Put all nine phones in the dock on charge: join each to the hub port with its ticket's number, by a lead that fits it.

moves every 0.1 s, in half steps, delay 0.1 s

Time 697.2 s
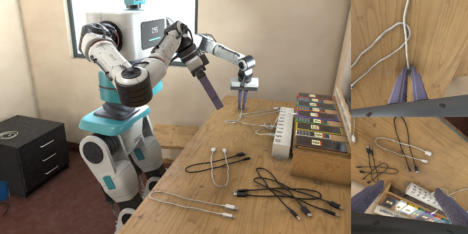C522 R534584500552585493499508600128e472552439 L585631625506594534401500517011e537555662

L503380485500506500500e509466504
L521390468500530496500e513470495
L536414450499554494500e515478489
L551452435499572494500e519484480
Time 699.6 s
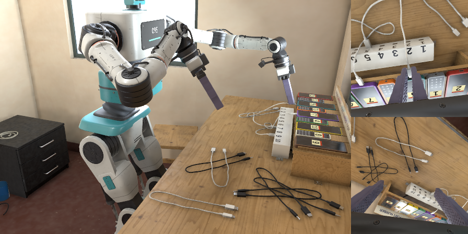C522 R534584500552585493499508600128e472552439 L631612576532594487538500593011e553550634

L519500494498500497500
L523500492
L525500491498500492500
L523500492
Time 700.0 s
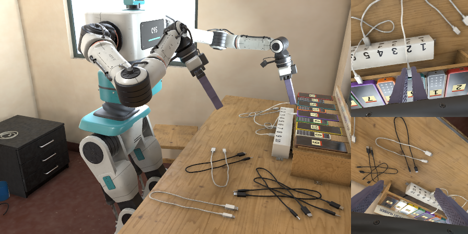C522 R534584500553585493499508600128e472552439 L632612576531594487537500593011e553550632

L519500494
L510500497498500497500
L503500501499500498500
L500500500
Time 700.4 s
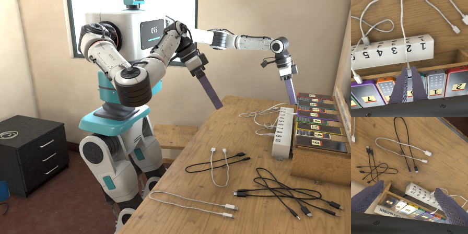C522 R534584500552585493499508600128e472552439 L632612576531594488537500593011e553550632

hold
hold
L500500500500500500519
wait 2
L500500500
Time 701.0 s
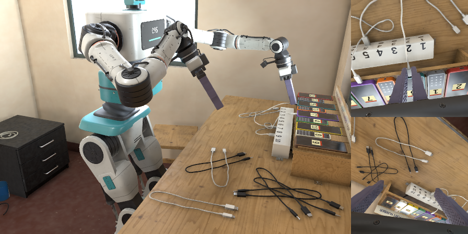C522 R534584500552585493499508600128e472552439 L632612576532594487538500593011e553550633

hold
hold
hold
L497478502498498497500
L489444509496498493500
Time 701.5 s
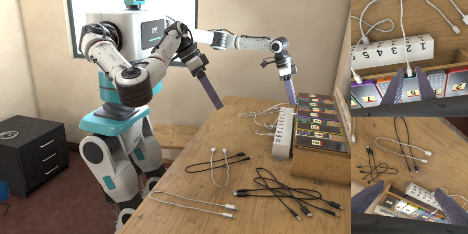C522 R534584500552585493499508600128e472552439 L632612576532594487537500593030e553550634

L487434542495484491500e486476561
L490454588493462492500e477480577
L496482619495446498500e470490574
L501504628497440502500e474496556
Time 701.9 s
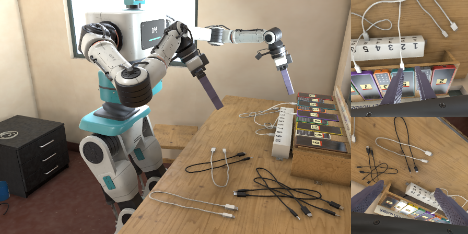C522 R534584500552585494499508600128e472553439 L630600589540591491518502598030e548546649

L504516629498438505500e479500540
L503520631499438507500e483500530
L503542615500446509500e487502519
L501578584503460510500
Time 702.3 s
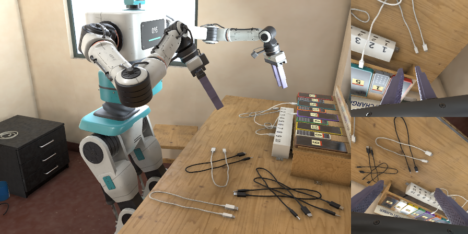C522 R534584500552585494499508600128e472552439 L630604617537593508472503596030e544546656

L500596548504476507500
L501588518502490503500
L500558504
L500524500
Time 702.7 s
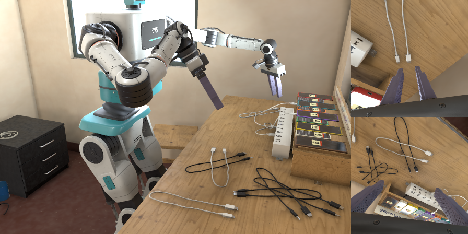C522 R534584500552585493499508600128e472552439 L630622626530594514458500591030e545552653

hold
hold
L501504497500502500500
L502530499500506500500
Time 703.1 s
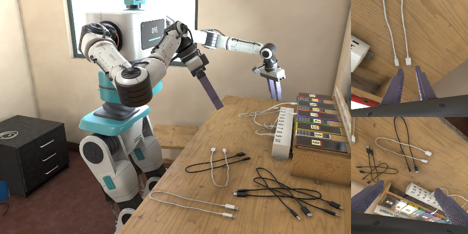C522 R534584500552585493499508600128e472552439 L630624626531594514458500591030e545552653

L502558499500508500500
L500562500500506500500
L500546500500504500500
L499522498
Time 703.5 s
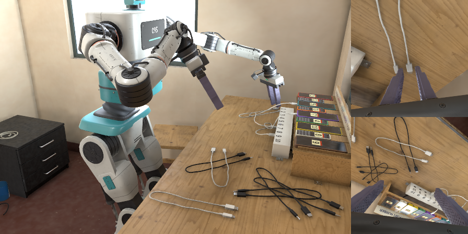C522 R534584500552585494499508600128e472552439 L631635626531594513462500593030e544556651

L500508500
hold
hold
L500498500500500500470
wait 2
L500500500
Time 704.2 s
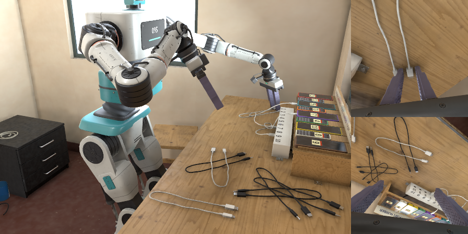C522 R534584500552585494499508600128e472552439 L631637626531594513463500593030e544557651

hold
hold
L500496500
L500468500
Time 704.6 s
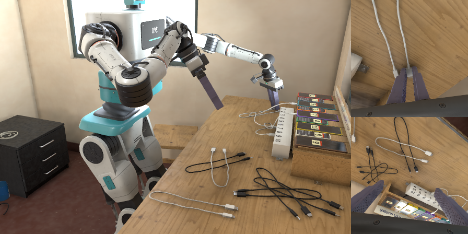C522 R534584500552585493499508600128e472552439 L631636626531594513463500593015e544557651

L497434499
L495404498e498458524
L496384497499500498500
L495378498497500495500
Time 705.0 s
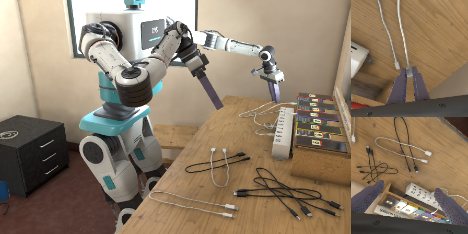C522 R534584500552585493499508600128e472552439 L630620626532594513463500593015e544549656

L494378497495500487500
L493378495491502480500
L489382488491506475500
L473402465493522476500
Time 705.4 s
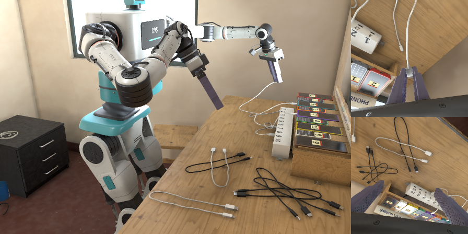C522 R534584500552585494499508600128e472552439 L628593625544590508465509593015e538542665

L456426438501542481500
L443460415508556486500e476482527
L436490403512564493500
L437516400515566498500
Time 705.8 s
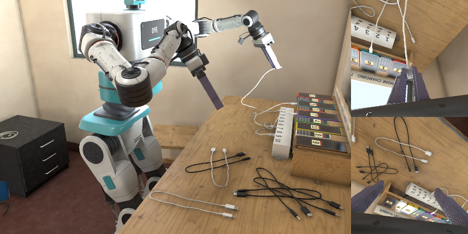C522 R534584500552585494499508600128e472552439 L618580610555583493499509600015e533539671

L445538407516560505500
L467574434513542515500
L489604460511522524500
L505618481510510526500
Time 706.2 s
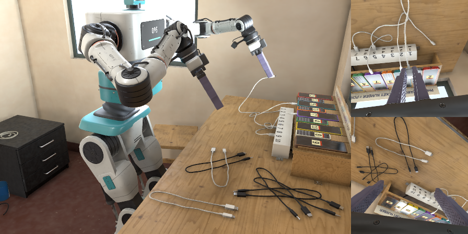C522 R534584500552585493499508600128e472552439 L609591593544588483535500594015e538543665

L511620491510502522500
L512614493507500512500
L510604490e510530474
L505580481
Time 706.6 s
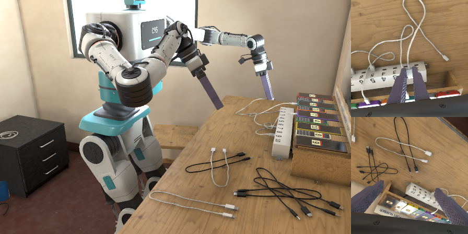C522 R534584500552585493499508600128e472552439 L611617590531594487538500592015e543551657

L501558474
L502546478
L506542490
L504526495
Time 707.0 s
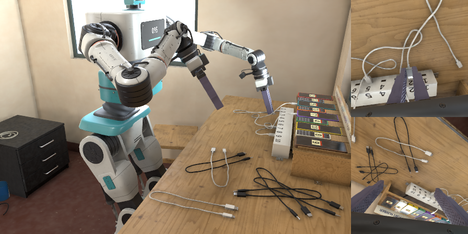C522 R534584500552585493499508600128e472552439 L612630586532594487538500593015e544556652

hold
L500500500
hold
hold
hold
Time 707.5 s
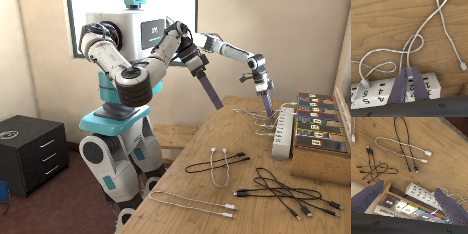C522 R534584500552585493499508600128e472552439 L612632586532594487538500593015e544556652

L507500496
L514500492500498500500
L516498491
L515498494
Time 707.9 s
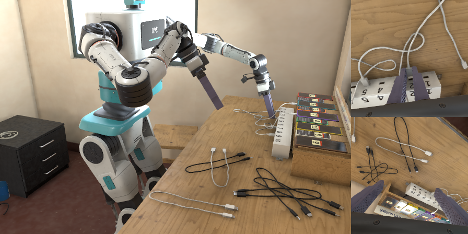C522 R534584500552585493499508600128e472552439 L614632584532594488537500593015e545557649

L517500493
L521500493498500497500
L525500491
L525500491497500495500
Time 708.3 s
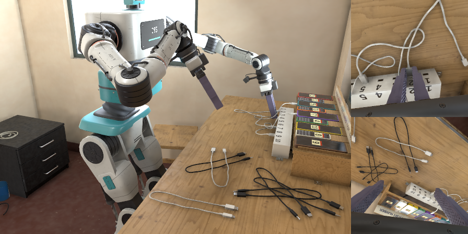C522 R534584500553585493499508600128e472552439 L616632584531594488537500593015e546557647

L521500493
hold
L510500497498500497500
L500500500499500498500
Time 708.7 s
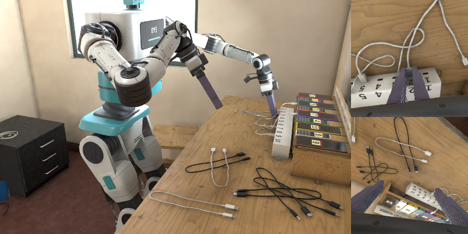C522 R534584500553585493499508600128e472552439 L617632584531594487537500593015e546557647

L498500501
hold
L500500500500500500500
hold
L500500500500500500511
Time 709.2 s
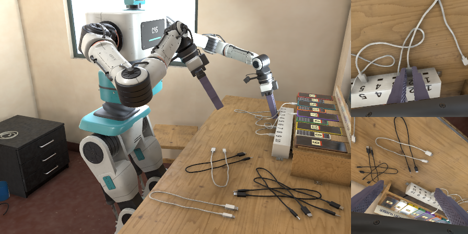C522 R534584500552585493499508600128e472552439 L616632584532594487537500593015e546557648

hold
hold
hold
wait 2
L500494500
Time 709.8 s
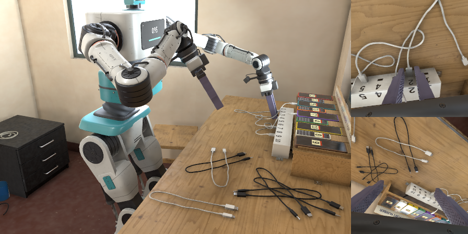C522 R534584500552585493499508600128e472552439 L616632584532594487537500593026e546557648

L497468502
L495438503
L494408506500498500500e502460520
L494394515500494500500
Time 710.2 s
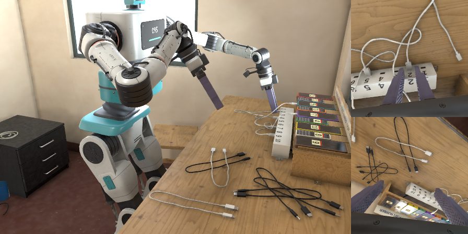C522 R534584500552585494499508600128e472552439 L615620584532594487537500593026e546552651

L511402540498484497500
L528422567496472493500
L545452587496462493500
L553480599496456497500
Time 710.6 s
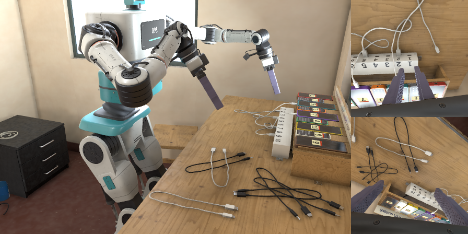C522 R534584500552585494499508600128e472552439 L621602598538592492518501598026e543546657

L557504601498454501500
L553524594500458504500
L535562563502472508500e510510481
L518594531504484507500
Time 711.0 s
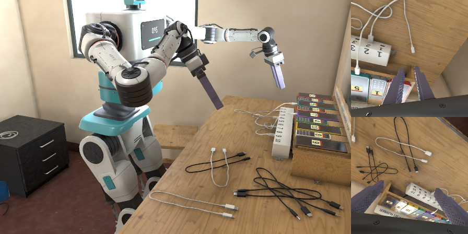C522 R534584500552585493499508600128e472552439 L631608617536593502489502599026e544547656

L506594510
L501572502
L500538500
L499512498500500500500
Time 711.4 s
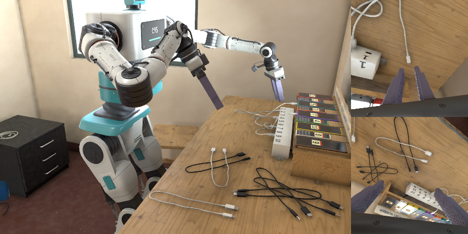C522 R534584500552585493499508600128e472552439 L632624618534594505486500599026e545552653

hold
hold
hold
L500532500
L500560500500502500500
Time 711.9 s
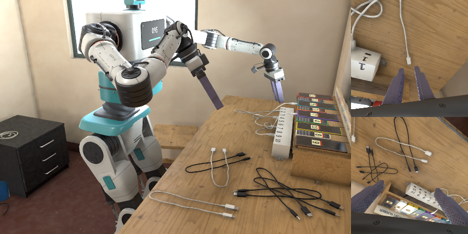C522 R534584500552585494499508600128e472552439 L632626618534594505486500599026e545553652

L498564501
L500544500
L500524500
hold
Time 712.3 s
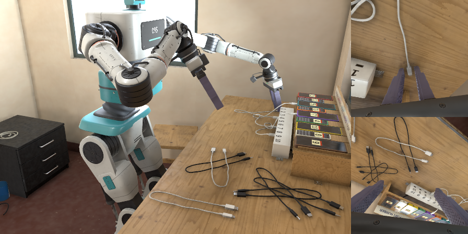C522 R534584500552585494499508600128e472552439 L632636618534594504487500599026e544557650

hold
hold
L500500500500500500474
hold
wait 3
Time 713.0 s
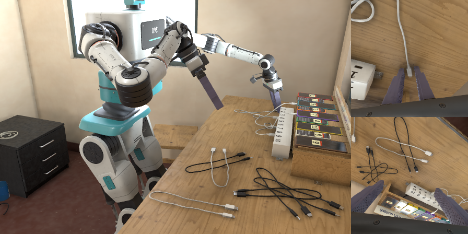C522 R534584500552585493499508600128e472552439 L632637618534594504487500599011e544557650

hold
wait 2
L497480499
L496444500
L495408498e501458522
